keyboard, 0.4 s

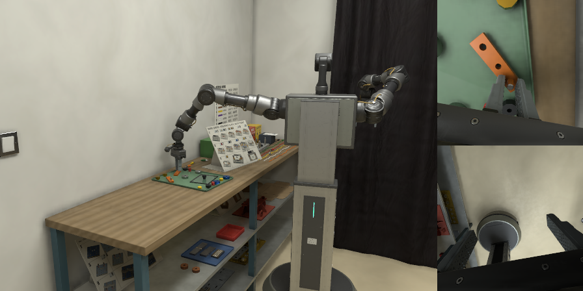R 963 355 2350, 0 100 0, 95 0 -30, 110. L -244 584 2111, 0 100 0, -56 0 83, 18. Base. Camera 612, 0 20 98, 100 0 0

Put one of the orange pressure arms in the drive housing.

L> r7 s1 x17
